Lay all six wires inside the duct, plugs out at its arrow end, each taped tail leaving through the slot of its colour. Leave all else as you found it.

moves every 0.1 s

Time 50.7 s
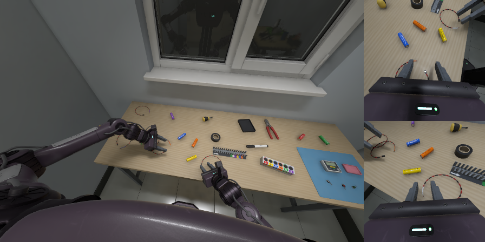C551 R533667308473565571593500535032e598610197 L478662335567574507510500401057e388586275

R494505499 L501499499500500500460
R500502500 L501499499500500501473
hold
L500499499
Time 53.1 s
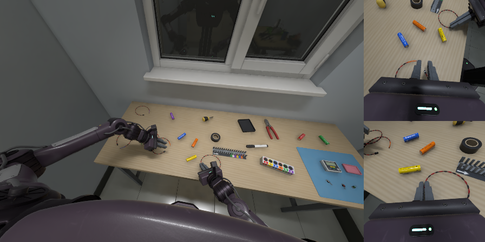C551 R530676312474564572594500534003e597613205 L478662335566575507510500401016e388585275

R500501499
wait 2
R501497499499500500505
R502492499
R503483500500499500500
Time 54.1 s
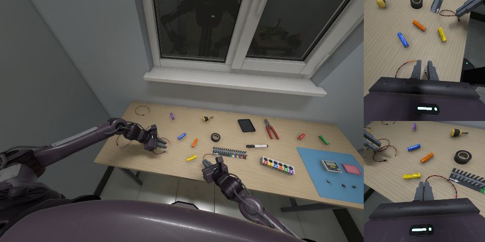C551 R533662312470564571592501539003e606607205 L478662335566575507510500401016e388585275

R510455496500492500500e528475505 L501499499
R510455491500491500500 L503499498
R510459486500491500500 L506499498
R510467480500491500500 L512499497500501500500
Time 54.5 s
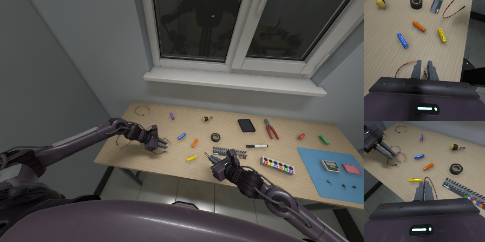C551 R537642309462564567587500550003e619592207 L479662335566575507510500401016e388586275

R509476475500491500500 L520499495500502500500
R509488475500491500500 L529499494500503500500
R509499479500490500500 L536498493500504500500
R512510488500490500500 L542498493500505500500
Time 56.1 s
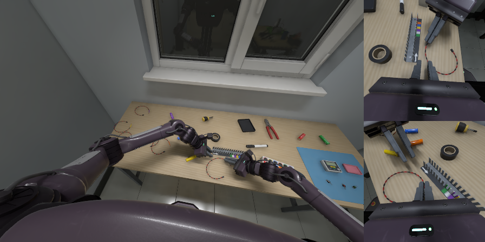C551 R565673318442564551567501575003e619594217 L545667323566574489484500401016e434603296

R502509502 L504502498500501500500
L501501499
R500500499
L499499499
hold
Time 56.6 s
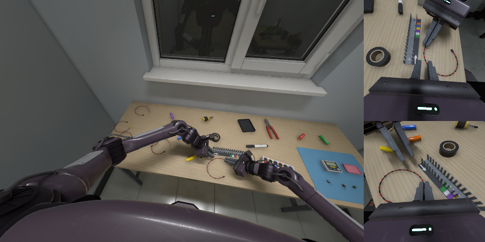C551 R566676319443564551567500574003e619595218 L547668323566574488483500402016e436603297

hold
hold
R498499499 L498499499
L497499499
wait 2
R499499500
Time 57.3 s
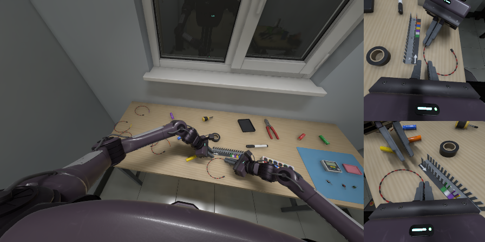C551 R565676319443564551567500574003e619595218 L546668323566574488483500401016e436603296

hold
L503501499
L509503499
L517506497
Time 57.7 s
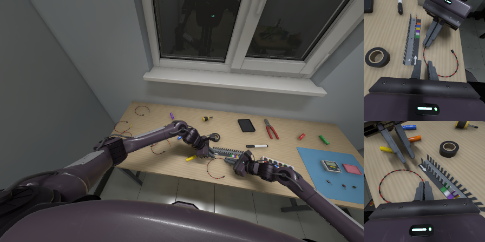C551 R566676319443564551567500574003e619595218 L549669323566574488483500402016e438603297

L524509497
L524511497501500500500
L517511497
L509510498500500500495e515503496
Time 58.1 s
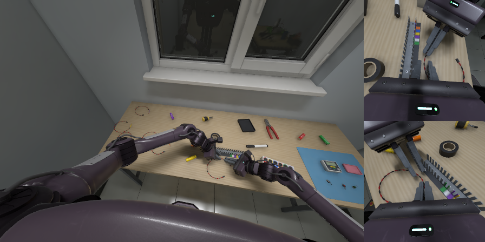C551 R565676319443564551567500574003e618595218 L558674322566574488483500402016e447604297

L503507499
L500504499
L499501499501499500497
hold
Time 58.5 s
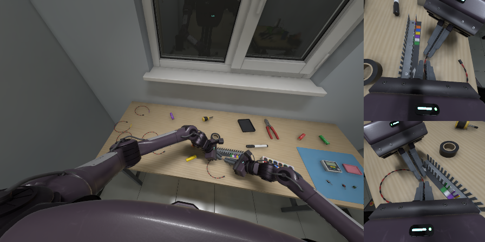C551 R565676319443564551567500574003e618595218 L560676322566575489483500401005e450605296

L499500498500500500500
hold
R499499499
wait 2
R505496496500499500500 L499500498500501500500
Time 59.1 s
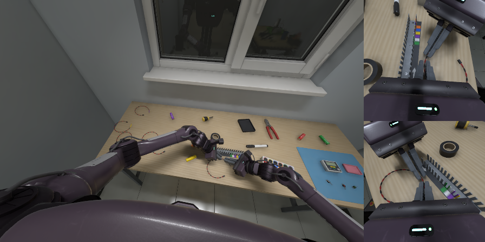C551 R566676319443564551567500575003e618595218 L560676322566575489483500401005e450605296

R513493493500497500500 L499500498500503500500
R524489489500495500500 L499500498500505500500
R533486486500493500500 L499500498500506500500
R537485483500492500500 L499500498500506500500
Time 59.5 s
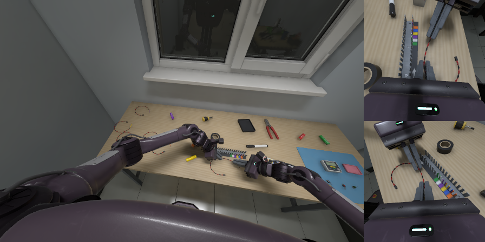C551 R576672315439564547561500579003e623588217 L560676322565574485477500403006e452603297

R540486483501492500500e510479500 L499500499500507500500
R542490482500492500500 L499500499500507500500
R542494481500492500500 L499500499500507500500
R541496481500492500500 L498500499500506500500e509491507
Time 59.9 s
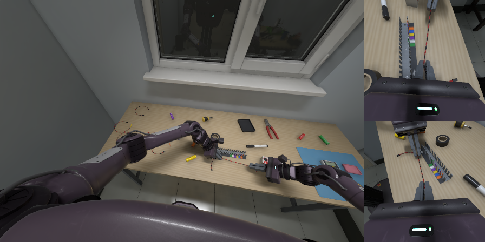C551 R597668307433564538550500587003e627578218 L559677322563574477465500406006e456600299

R539497482500492500500 L498500499500504500500
R530498486500493500500
R520499490500494500500e503492518 Le504494503
R515499492500495500500e505485520
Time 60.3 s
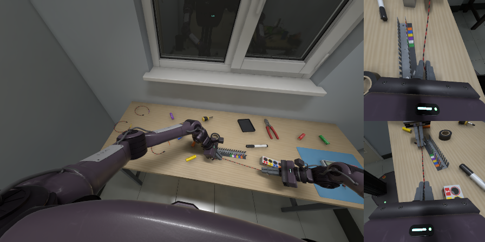C551 R609667301429563532541500591003e629575223 L559677321563574475463500407006e456598301

R514499494500496499500e504486517
R509500494499497499500e502492513
R505499495e501496508
hold
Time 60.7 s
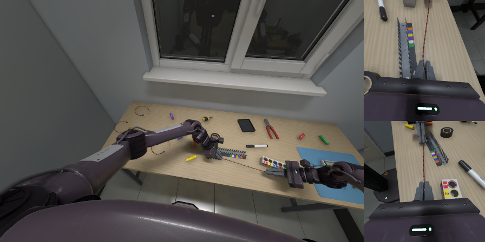C551 R613667300429564529538500593003e630570228 L559677321563574475463500407006e456598301

hold
L498500500501501501497
hold
L498500500500500500500
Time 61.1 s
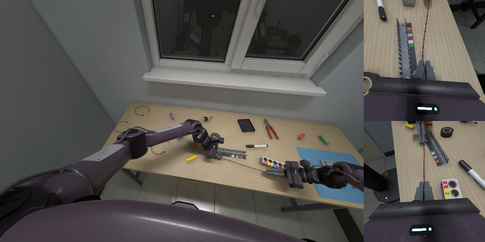C551 R613667300429564529538500593003e630570228 L559677321562574475462500407006e457597302

L498500500500499500505
L498500500500499500505
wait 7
R498499499
hold
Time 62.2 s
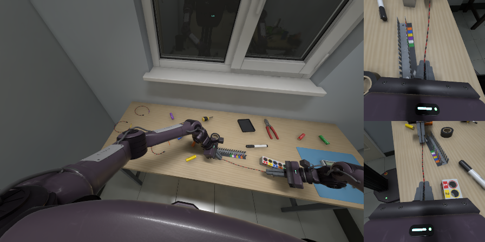C551 R613667300429564529538500593003e630570228 L559677321562574475463500407003e456598301

hold
R496497501501502500500 L497493503e499494505
R493494503501506501500 L494484507501498501500e494489511
R490491506501511501500 L493472511501497501500
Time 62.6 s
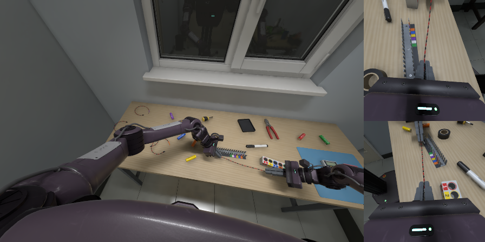C551 R611666301430563533543500590003e630568225 L558672324562575477465500406003e454595303

R486490509502514502500 L491465515501496501500
R484491510502517503500 L491462517500496502500
R484494511502519503500 L492463517500496502500
R484496512503519502500 L494465517501495502500
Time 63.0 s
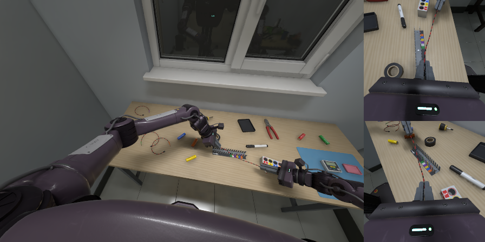C551 R605663306439560552565500576003e632562218 L554656332561577482471500404003e448589308

R483498513503519502500 L495466517501495502500
R483498512503519502500 L495467516500495502500
R483499511503519502500 L496468515500495502500e503490505
R484499511503518502500 L498471513501495502500
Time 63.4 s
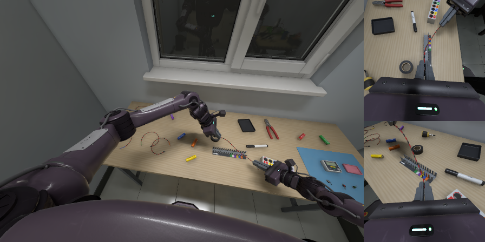C551 R599663311453556568582500557003e632561217 L553643338560579486478500402003e447583311

R484499511503518502500 L499474511501495502500
R484499511503519501500 L499477512500496502500
R483499511504519501500 L498481512500495502500
R483499511504518501500 L496484512501495502500
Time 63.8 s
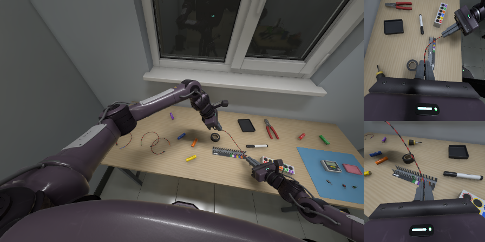C551 R591662317475551583596500528003e630567216 L553632345558581492487500401003e448578313

R483499511503518501500 L496487512501495502500
R483502511503518500500 L495492512500495502500
R483505511504518500500 L495497512500495502500
R484508510504517500500 L494503512500495502500
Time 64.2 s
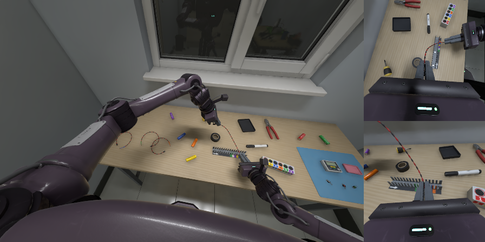C551 R585664322496547588600501505003e626582217 L551630350556583496493500400003e449575314

R486511509503516500500 L493508511501496502500
R489511507502513499500 L494508508501497501500
R491507504501508499500 L496506505
R495503501501504500500 L497502502500499500500
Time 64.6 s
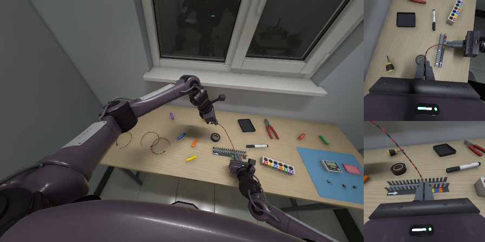C551 R580668325514544589599500485002e617598218 L550633354555584499498500400003e450575314

hold
hold
hold
hold
R499500500 L499500499
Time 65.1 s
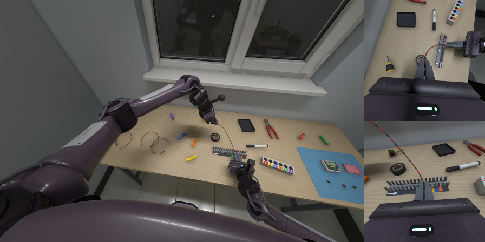C551 R580669325514544589599501484002e616599218 L549633354554584499498500400003e450575314

R500501500 L499502499
R500504500 L499503498
R500507500 L498504498
R500508499 L497505498
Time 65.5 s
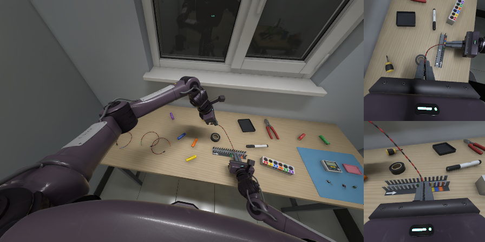C551 R580671325514543589599501484002e615600218 L549635354554584499498500400003e450576314

R499508499 L494506496
R499506499 L485510491500500498500
R499503499 L477515485500501497500
L471519481500501497500
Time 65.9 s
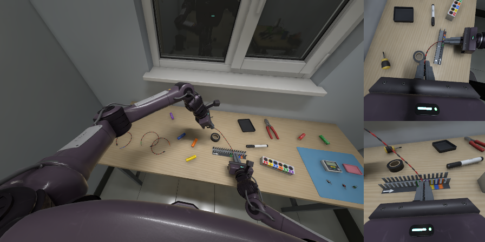C551 R580674325514543589599501484002e614601218 L545639352556583499498500400003e441580312

L469522479500501497500
R499500499499500500500 L470526480500502496500
L473529482499502496500
R500499500496500500500 L478531487499501496500
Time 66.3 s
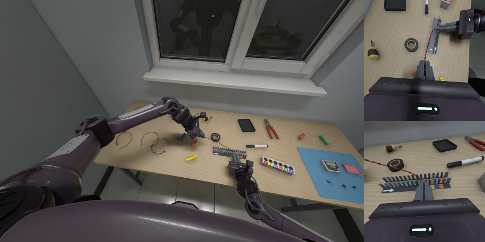C551 R581674325514544589599501484002e615601218 L531652342560580498496500400003e426588305

R500499500493500501500 L482532492500501496500
R499499499492500502500 L485532496500501497500
R499499499491500501500 L488530496500501497500
R499499499492499501500 L491523493500501498500
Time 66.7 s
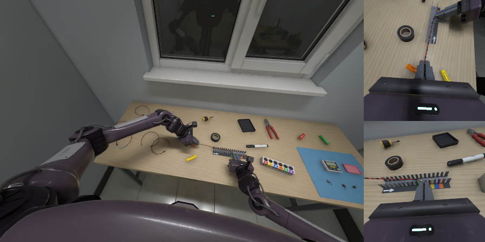C551 R581674325513555583599500484002e617598219 L525666340565576496494500400003e422593300

R499500499495499501500 L492517489500501499500e497510491
R499500498497500500500 L494514487e496509490
L495513487e497506493
L496509490500498500500
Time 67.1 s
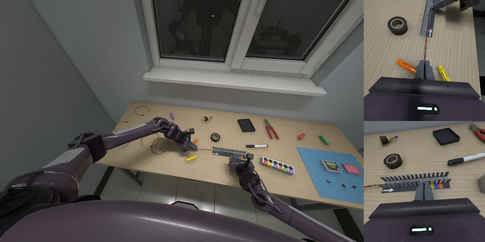C551 R581674326512559580599500485002e618596220 L524673335566575495493500400003e420597296

L497505494500497501500
L498500495500493502500
L499494496500487503500
L500491494500484503500
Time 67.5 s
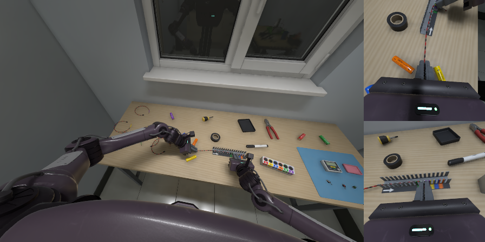C551 R581674326512559580599500485002e618596220 L524674333565576501501500400003e417599293

R499499498500500500500 L500490493500482503500
L501492492500481503500
L502493490500481502500
L503495488500482501500
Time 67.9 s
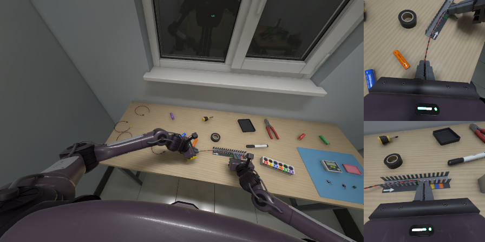C551 R581674326512559580599500485002e618596220 L525670329558579520532500405003e414602288

L503497487500482501500
L503499486500481500500
L504500486501481499500
L506502487502482498500
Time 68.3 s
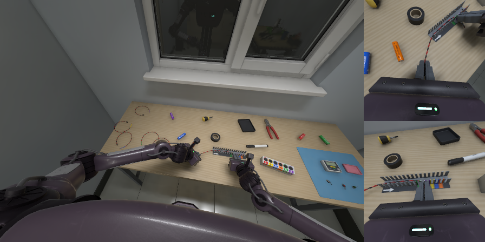C551 R581674326512559580599500485002e618596220 L526670324550579535558500418003e415606283

L507505488502482497500
L506508489503482497500
L506509489503483497500
L504507491503487498500
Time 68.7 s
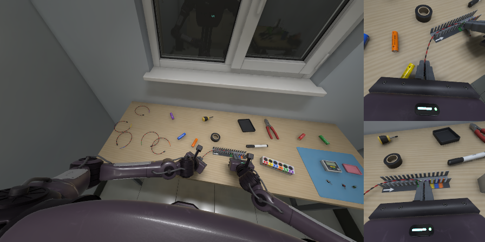C551 R581674326512559580599500485002e618596220 L530673319542576550577499437003e419611280

L503504495503491499500
L501502497
hold
hold
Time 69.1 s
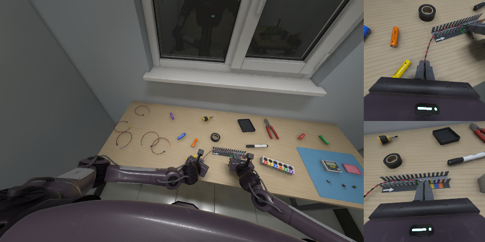C551 R581674326512559580599500485002e618596220 L530675318538574555582500443003e423612281

L499498499500500500513
R499499499500500500510
R499499499500500500508
hold
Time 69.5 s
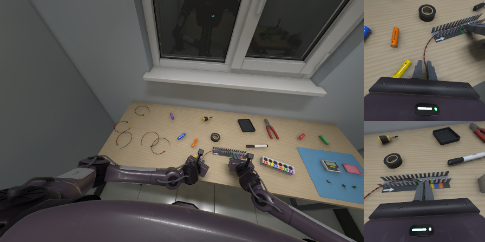C551 R581674326512559580599500485010e618596220 L530674318538574555582501443016e423612282

R499498500
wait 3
R499499499
hold
hold
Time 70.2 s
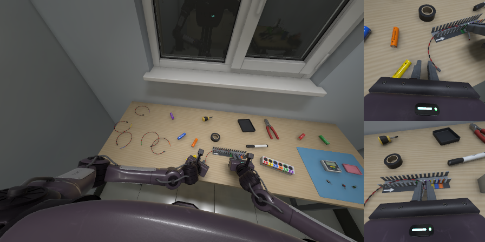C551 R581674326512559580599500485010e618596220 L531674318538574555582500443016e423612282

R497493497 L497493498
R495486495500499500500 L493486496
R487479496500497500500 L485479497500503499500
R477475498500495500500 L476475499501505499500
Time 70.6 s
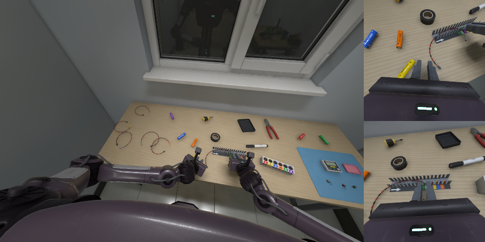C551 R576667325510559580599501488010e620593219 L526667317540574554581500441016e417610281

R466477503500493500500 L466477504501507499500
R458482508499491500505 L459482509501510499500
R452488512499489500500 L454489511500512499500
R450494513499489499500 L451495512500512499500
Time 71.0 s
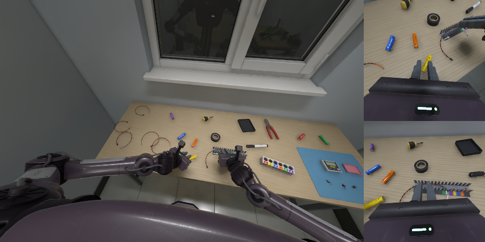C551 R558660329498560580600500502014e618597223 L508661321549573548571500429016e399598277

R450497513499489500500 L450499512500511499500
R449498513499489500500 L450500513501511499500
R449499512499489500500 L451500513501512499500
R450499512500489500500 L451500514500512499500
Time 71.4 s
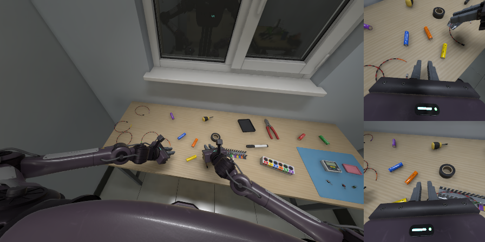C551 R538660334487561578599500517015e610606231 L489661326556572541559500419016e384580271

R450499513500489500500 L450500514500512499500
R450499513499489500500 L451501512501512499500
R450499512499488500500 L451500513501511499500
R450500512499488500500 L451500513501511499500
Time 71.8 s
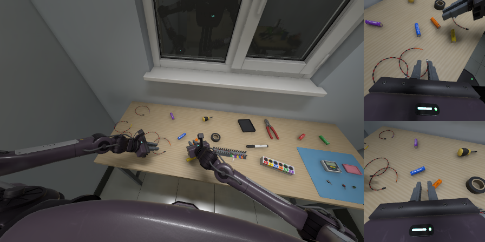C551 R513660341472562573593499536015e599613242 L463661333565570529542500409016e378569266

R450500512499489500500 L452500513500512499500
R451501512499489500500 L452500513500512499500
R454507511499489500500 L452499513501512499500
R457512509499490500500e468504520 L452500512501511499500
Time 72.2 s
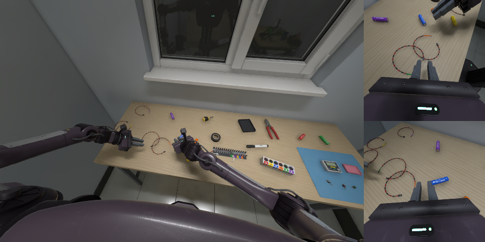C551 R491663346461564567586500551015e586616253 L441662339570569518524500403016e378565266

R465513507499491500500e471503515 L456500511500510499500
R475512504499493500500 L462500509500510499500
R487508502500496501500 L472499507501507500500
R495504500 L483499504500504500500
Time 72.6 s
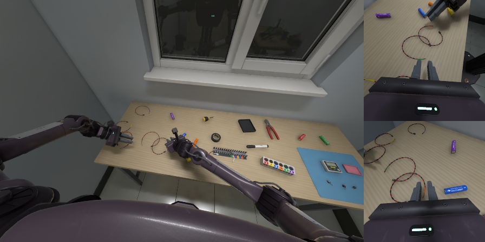C551 R482668348455564562581500558015e577617258 L426662343573568509512500401016e381568271

R499501499 L493499501500503500500
R500499499500500500500 L498499499
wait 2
L501499499
hold
R502499499 L502499499
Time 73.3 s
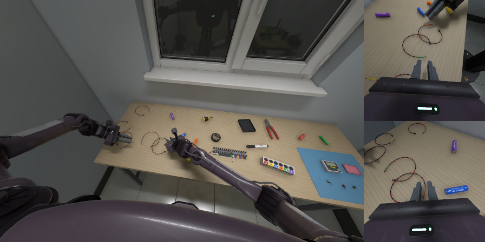C551 R481668348455564562581500558015e576617258 L424662343573568508510500401016e381569273

R503499499 L503499498
L503499498
hold
hold
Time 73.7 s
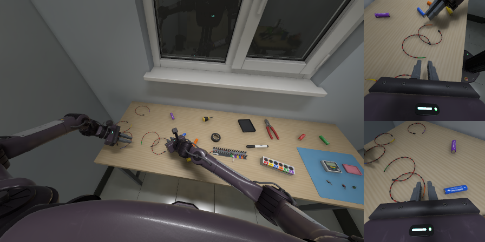C551 R482668349455564562581500558015e576617258 L425662343573568508510500401016e381569273

R499504501
R497510504
R497515506
R497516505500499500495
